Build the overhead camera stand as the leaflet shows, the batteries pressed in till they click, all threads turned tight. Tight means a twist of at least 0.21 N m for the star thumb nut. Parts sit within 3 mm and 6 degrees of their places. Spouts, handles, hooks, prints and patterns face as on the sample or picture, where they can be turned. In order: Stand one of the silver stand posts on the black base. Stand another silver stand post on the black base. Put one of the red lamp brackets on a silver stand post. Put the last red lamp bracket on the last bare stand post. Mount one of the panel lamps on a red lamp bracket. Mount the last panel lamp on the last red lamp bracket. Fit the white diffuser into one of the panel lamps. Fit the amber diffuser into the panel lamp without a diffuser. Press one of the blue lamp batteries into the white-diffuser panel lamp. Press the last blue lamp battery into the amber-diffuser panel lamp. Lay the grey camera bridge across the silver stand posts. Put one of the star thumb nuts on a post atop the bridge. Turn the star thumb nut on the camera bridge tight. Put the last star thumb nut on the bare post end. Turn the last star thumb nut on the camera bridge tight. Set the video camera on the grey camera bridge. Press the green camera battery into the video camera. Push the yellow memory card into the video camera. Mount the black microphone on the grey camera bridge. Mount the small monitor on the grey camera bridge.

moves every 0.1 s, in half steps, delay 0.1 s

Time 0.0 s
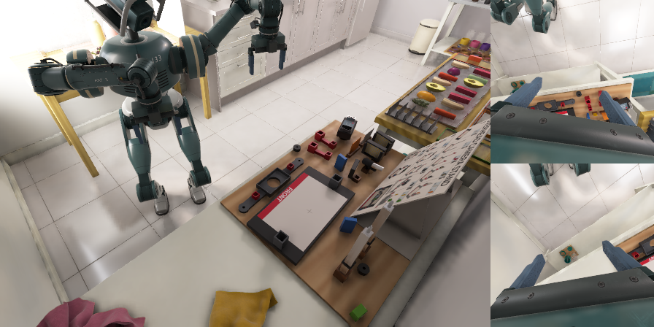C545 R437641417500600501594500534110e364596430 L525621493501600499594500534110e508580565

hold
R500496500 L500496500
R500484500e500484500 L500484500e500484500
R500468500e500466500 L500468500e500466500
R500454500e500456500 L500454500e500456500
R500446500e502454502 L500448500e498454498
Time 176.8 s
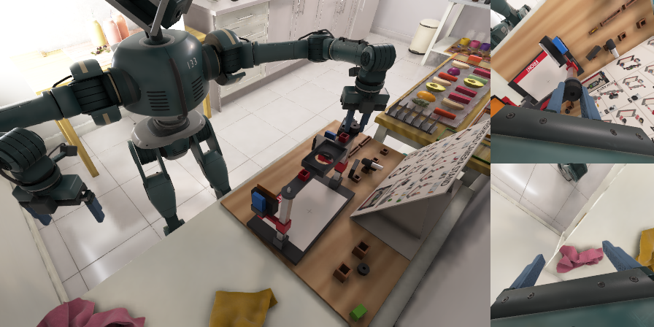C545 R405636338500600500600500505110e338597367 L585626409501600498598499480029e568594479

L500502500502608500500
L500502500500606500500e499496504
L500502500500608500500
L500502500502608498500
L500502500502608498500
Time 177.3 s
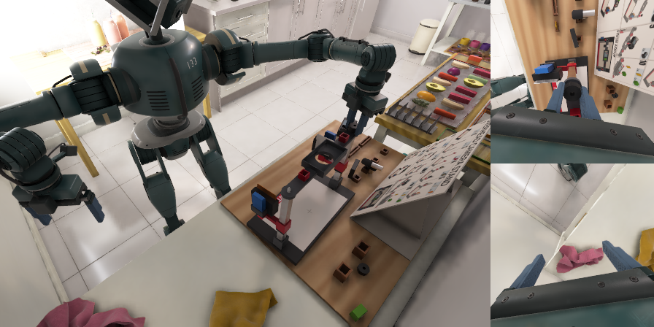C545 R405636338500600500600500505110e338596367 L585626408500600498535498406029e568594479

L500500500500606500500
L500500500500608500500
L500502500500606498500e499496504
L500502500500596498500
L500502502500578500500
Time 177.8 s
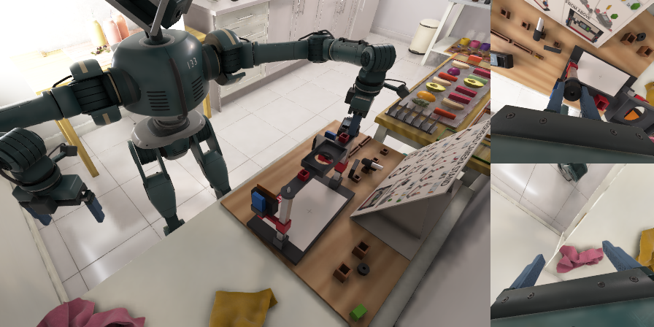C545 R405636338500600500600500505110e338596367 L585626408501600498441498419029e568594478

L500502502500548500500
L500502500500520500500
hold
hold
hold
L500502502500532500500
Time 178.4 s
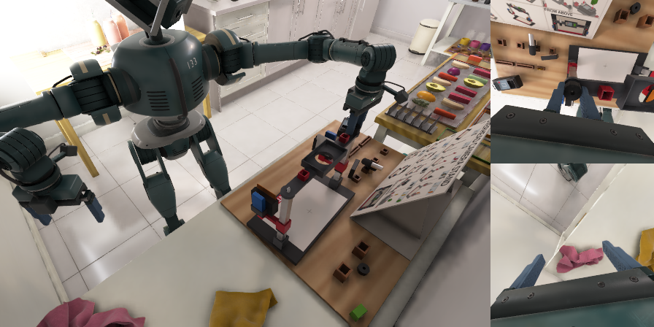C545 R405636338500600500600500505110e338597367 L585626408500600498422499438029e568594478

L500502502500558500500
L500502500500544500500
hold
hold
L498500498500496500510
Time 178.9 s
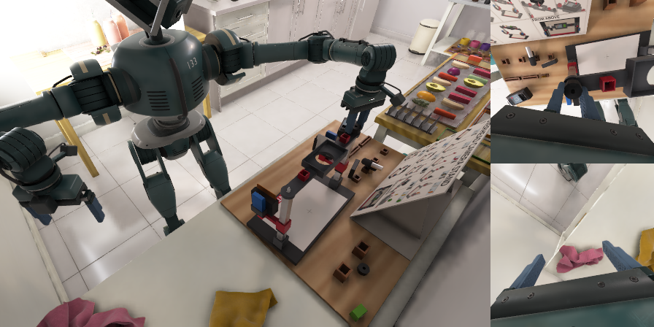C545 R405636338500600500600500505110e338597367 L585626409500600498408499461029e568595479

L498500498500484500500
L498500500500460500500
L500500500500436500500
L502500500500420502500e500494500
L500500500500412502500
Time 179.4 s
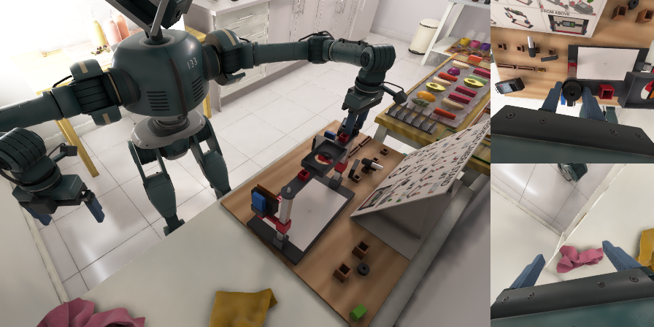C545 R405636338500600500600500505110e338597367 L585626408501600498423499437039e568595478

L500500500498410500500
L500502500500410500500
L500500500500408502500
L500498500500408502500e498492502
L500498500500408502500
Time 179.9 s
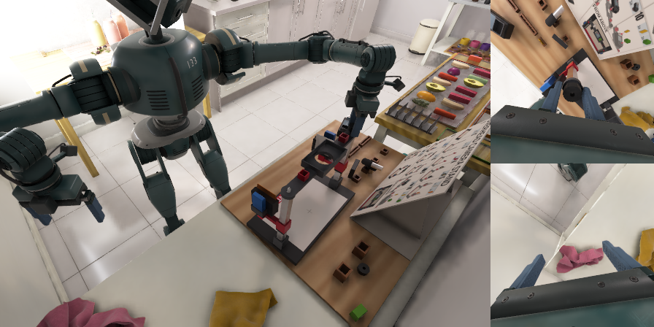C545 R405636338500600500600500505110e338596367 L585626408500600498497498400039e568595478

L500498500498410500500
L500500500498420500500
L500502500500436502500
L500502500500462502500
hold
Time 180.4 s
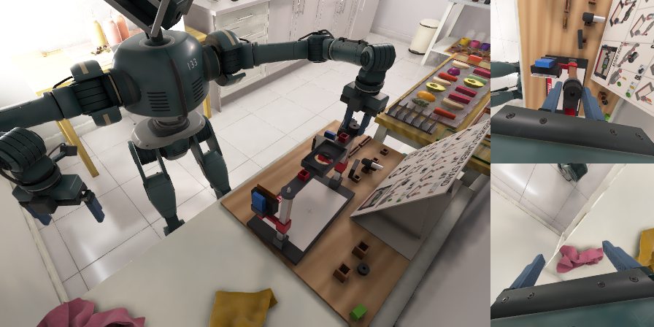C545 R405635338500600500600500505110e338597366 L585626409500600497567498426039e568594479

hold
hold
L500500500500508500480
L500500500500520498500
L500500500502542498500
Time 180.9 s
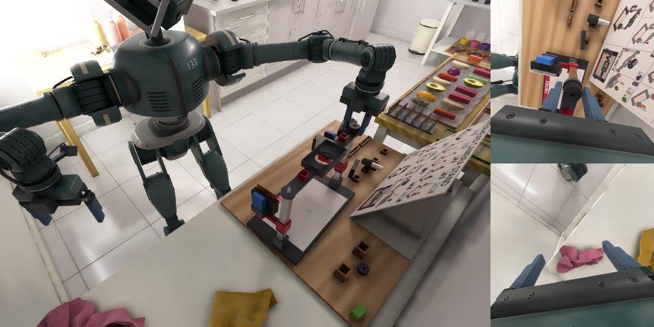C545 R405636338500600500600500505110e338597366 L585626408500600497570498428036e568594479

L500500500502566500500
L498500500500582500500e500496502
L500500500500592498500
L500500502500596498500
L498500502500596500500
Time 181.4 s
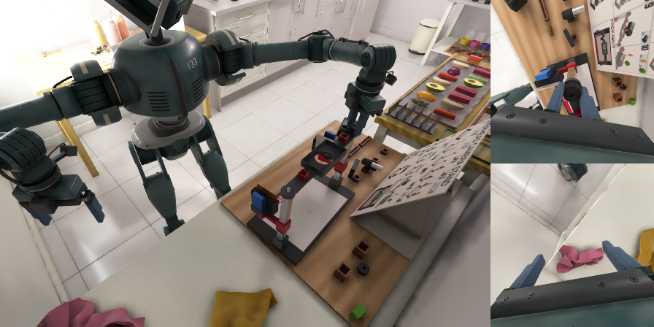C545 R405636338500600500600500505110e338597366 L585626408500600498517498401029e568594478

L498500502500586498500
L500500500500570498500
L500500500500544500500e500494502
L500500502500520500500
hold
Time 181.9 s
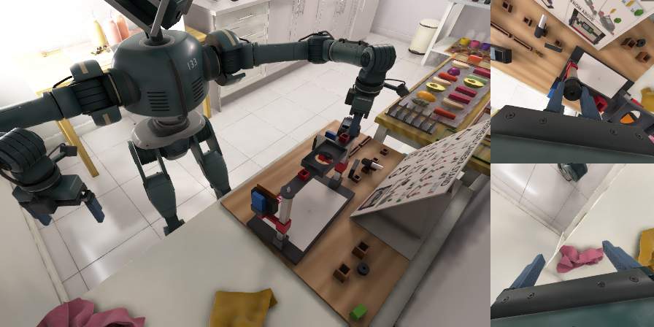C545 R405636337500600500600500505110e338597366 L585626408500600498453498412029e568594478

hold
hold
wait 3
L500500500500502500521
hold
hold
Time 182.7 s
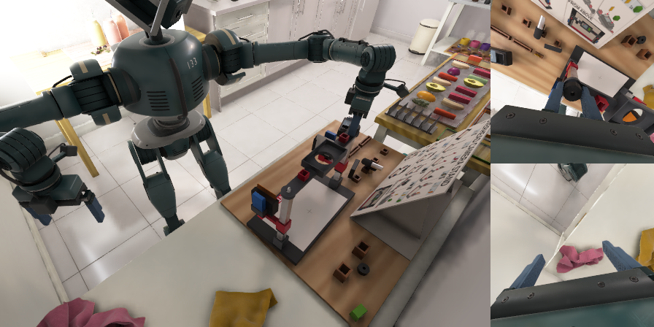C545 R405636338500600500600500505110e338596367 L585626408500600498452498412037e568594479

L500500500500502500500
hold
hold
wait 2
R486500496500496500460 L500486500
R469500492500492500460 L498470500
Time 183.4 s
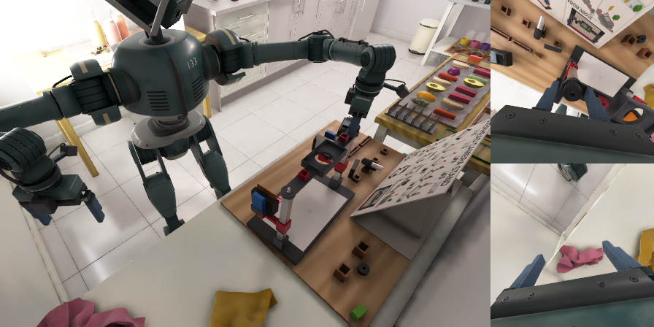C545 R405636338500600500600500506110e338596367 L585626409500600498451498413050e568594479

R440502484500486500460 L496452499
R414502477500480500460 L498446500e495472489
R395502470500476500462 L498454500e495470491
R387504469500474500500 L500472500e497480494
R383504469500472502500 L500488500e498490498
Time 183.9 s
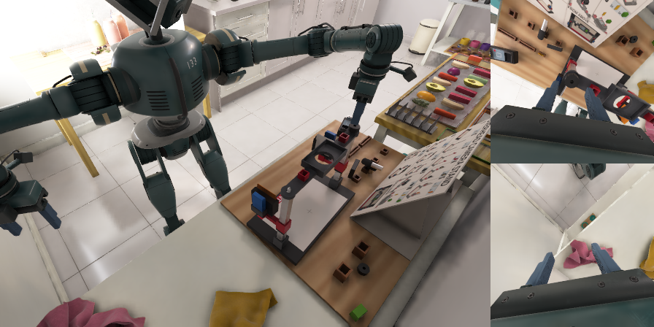C545 R383636332501600500597499523067e330603376 L584614408500600498451498413050e567589476

R385502469500470502500 L500496500
R387502469500472500500
R393502470500474500500
R411502474500478502500e497512510
R428502479500482502500e497504506
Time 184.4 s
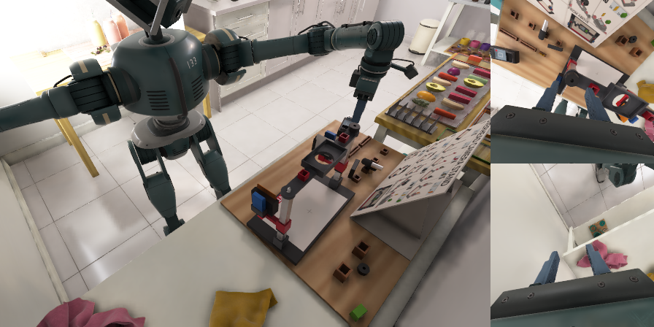C545 R351637323501600501587499548051e324609387 L584613409500600498451498413050e567587476

R454500484500488502500
R471500492500492502500
R486500496
hold
hold
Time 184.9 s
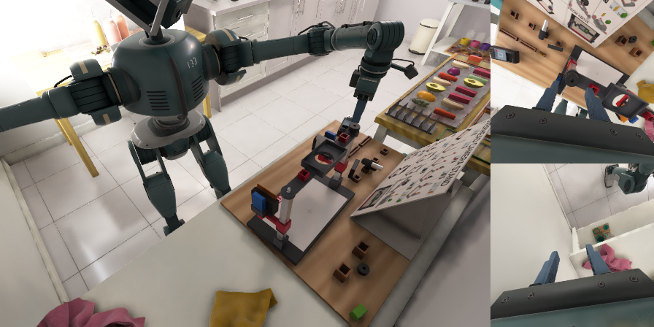C545 R343637321500600501584500554051e324608388 L584613409500600498451498413050e567587476

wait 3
B500500504
B499499512
B499498520
B499497528
B498496536
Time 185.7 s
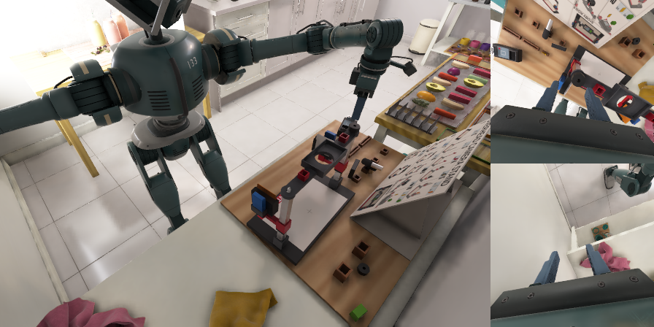C545 R349637317500600501582500558051e327608381 L586613415500600498454498411050e565587483

B498495544
B498494551
B497493557
B497493563
B497492567
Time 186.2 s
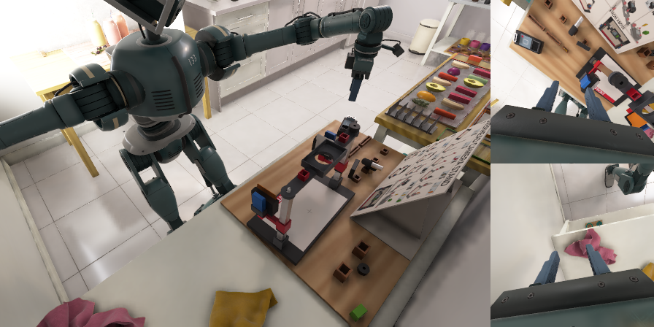C545 R374637302500600501569500572051e342608360 L589613443501600498472498404050e554587508

B497492571
B497491576
B497491579
B496491579
B496491580
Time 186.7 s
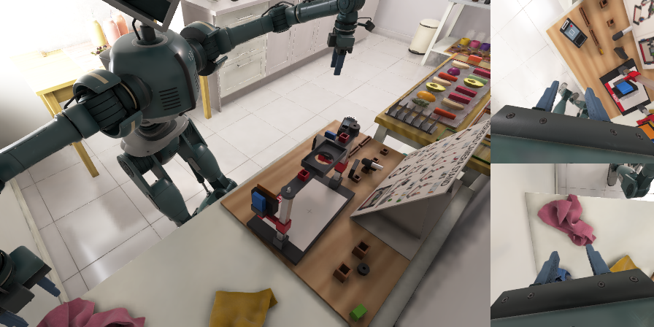C545 R413637290499600501549500587051e364608340 L584613482501600498498498400050e536587533

B496490582
B497490582
B497491580
B497491578
B497492574
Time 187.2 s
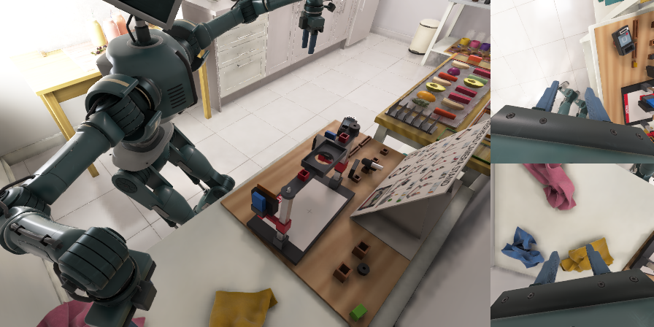C545 R460637290499600500520500598051e399608322 L565613524502600498528498404050e504587558

B497492570
B497493564
B497493560
B497494553
B498495546
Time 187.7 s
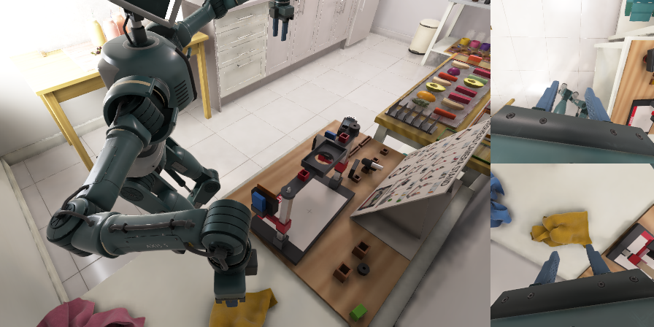C545 R502637302499600500491500600051e436608316 L537613556502600499554498416050e467587573

B498495540
B498496532
B499497524
B500498516
R502500500 B500499508
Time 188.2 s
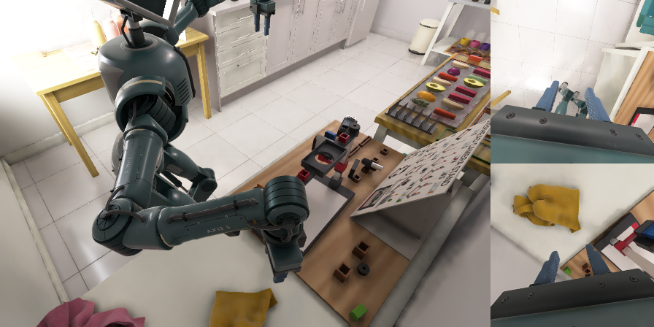C545 R519637311499600500480500598051e449608316 L523613567502600499564498423050e454587575

hold
hold
hold
hold
R512508504500500498500
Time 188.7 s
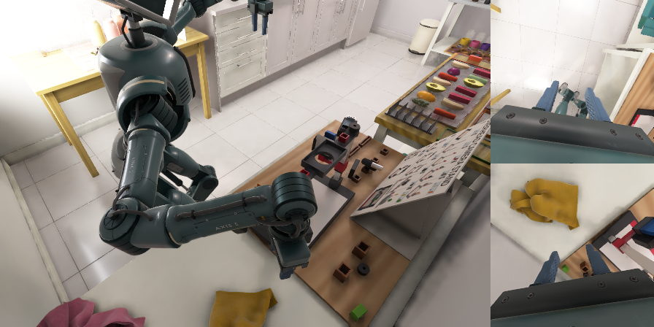C545 R521637312499600500478500598051e451608317 L521613569502600499565498424050e452587575

R527520508503498494500
R553536513504496486500
R574552520507496481500
R592562524507494477500
R600568525507494475500
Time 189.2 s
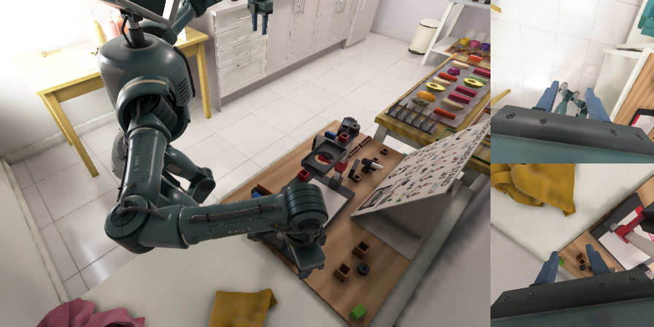C545 R534646316510599504476498597051e454607317 L521613569502600499565498424050e452587575

R603570528507494475500
R605570530508494473500
R605570528508494473500
R603568528506494472500
R597566527505494474500
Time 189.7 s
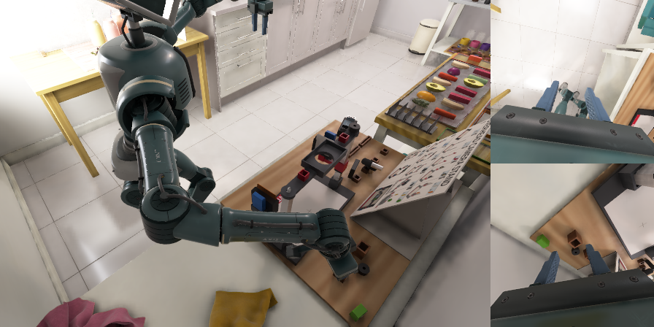C545 R562666323532594512469498595051e468603319 L521613569502600499565498424050e452587575

R590562524505494476500e571500529
R572554519504496482500e563504530
R553546515502498488500e551510529
R531536510
R517524506501500496500
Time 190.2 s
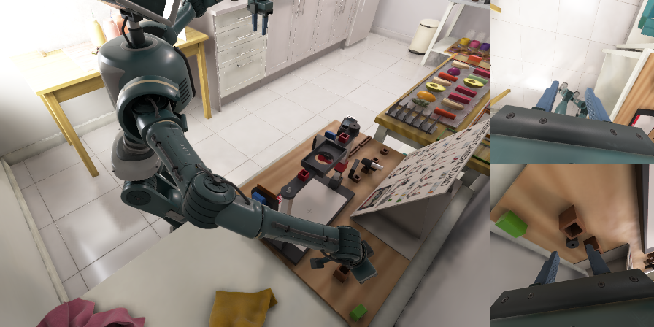C545 R581681328546587517466500594051e486604327 L521613569502600499565498424050e452588575

R508510503
hold
R500500500
hold
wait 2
R508512503
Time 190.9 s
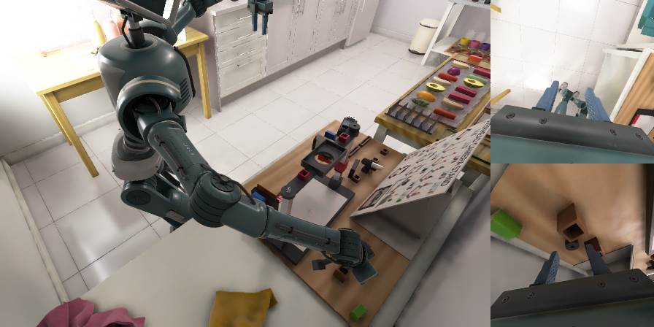C545 R582683329547587517466500594051e488605329 L521613569502600499565498424050e452587575

R513524506
R515532506
R516530504
R515526506
R511522506
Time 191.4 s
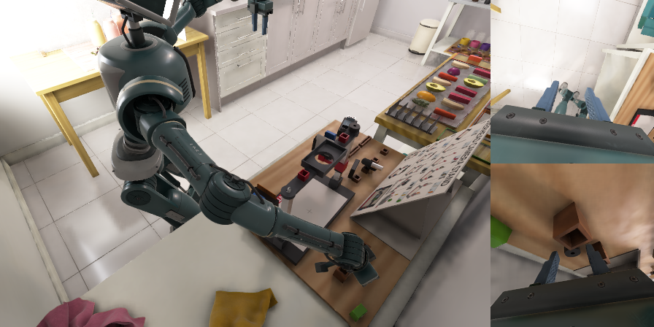C545 R586690330547587517466500594051e493609333 L521613569502600499565498424050e452587575

R506512503500500500500
hold
hold
R500500500500500500468
hold
hold
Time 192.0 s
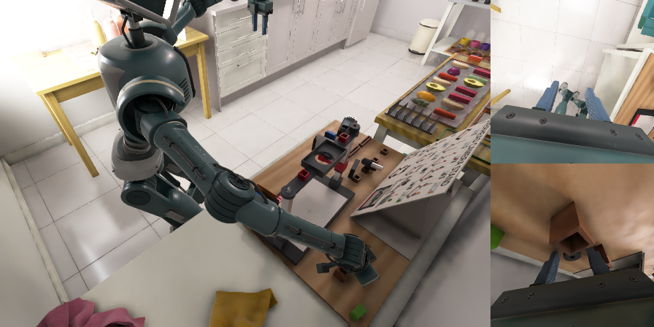C545 R587692330547587517466500594047e495611335 L521613569502600499565498424050e452587575

hold
hold
hold
hold
hold
R498486498
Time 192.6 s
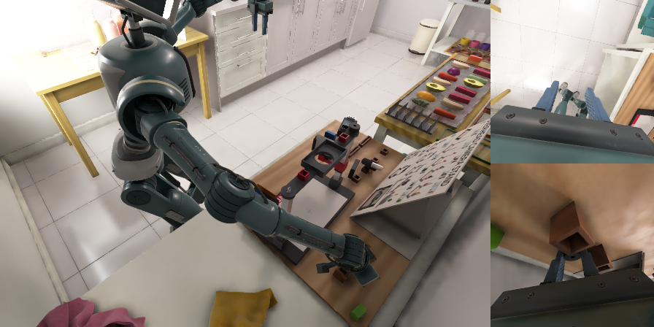C545 R587692330547587517466500594029e495611335 L521613569502600499565498424050e452587575

R492468497
R486450496500498502500
R478434497500494502500
R461418505498484504500
R445406517495470505500e440464462 Le500500500
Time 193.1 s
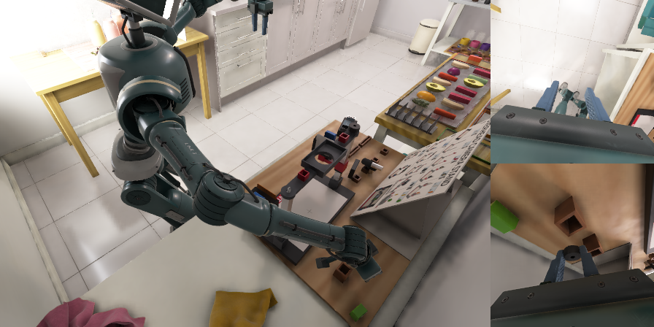C545 R583680330545587518463500593029e490606330 L522613569502600499565498424050e452587575

R434400526493460507500
R428398529495454507500
R426398529497452508500
R428396529497452506500
R427394531499452506500
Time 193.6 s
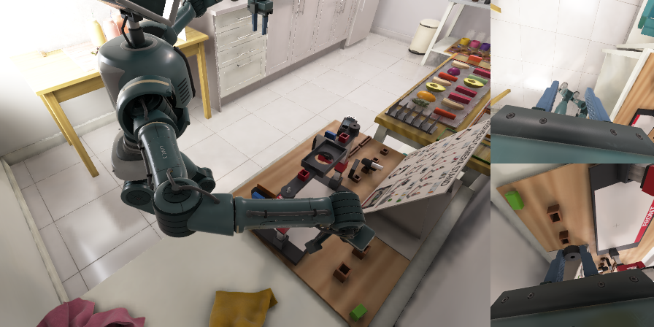C545 R565652337531591529430501571029e474600321 L521613569502600499565498424050e452587575

R425398531501452504500
R425398531502452502500
R425400531504450501500
R423410532506450501500
R423428532508450499500
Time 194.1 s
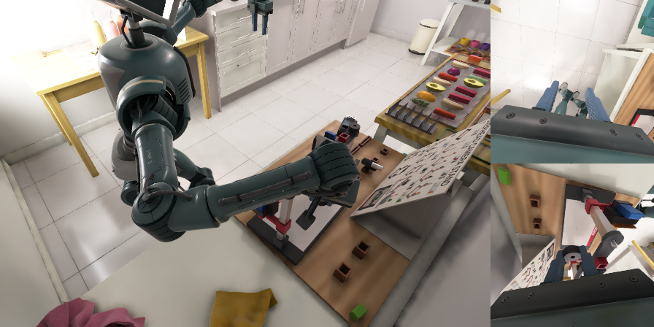C545 R545624345515590540406500534029e467601319 L521613569502600499565498424050e452587575

R430458529510454499500
R440486525510460499500
R461508517506474499500
R481516510504488499500
R493512505502494500500
